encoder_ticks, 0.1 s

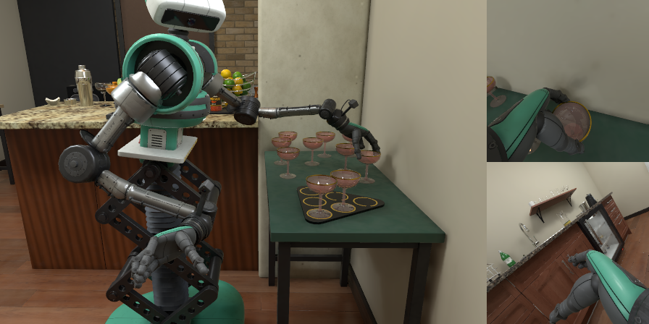R joints -41 8 15 120 113 98 3, 119 -544 77, 31 -93 -20, -92 -34 17, 96, tips 15 -12 123, 21 106 124, 4 106 125, -13 107 122, -28 104 102. L joints 52 30 -44 79 22 -59 81, 690 174 105, 29 -41 -86, -82 -58 1, 82, tips 15 2 125, 24 -95 126, 6 -96 126, -10 -40 60, -21 -40 54. Torso joints 239. Base. Camera 271 -1140 465, -3 96 -28, 100 3 -1
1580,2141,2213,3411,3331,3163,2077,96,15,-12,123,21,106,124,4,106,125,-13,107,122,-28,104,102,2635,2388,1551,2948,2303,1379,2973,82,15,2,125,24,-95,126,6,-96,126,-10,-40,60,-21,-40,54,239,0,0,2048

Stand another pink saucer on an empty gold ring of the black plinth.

1580,2141,2213,3411,3331,3163,2077,96,15,-12,123,21,106,124,4,106,125,-13,107,122,-28,104,102,2634,2391,1552,2966,2300,1365,2978,68,15,-12,127,23,-85,127,6,-90,126,-10,-41,57,-21,-40,52,239,0,0,2048
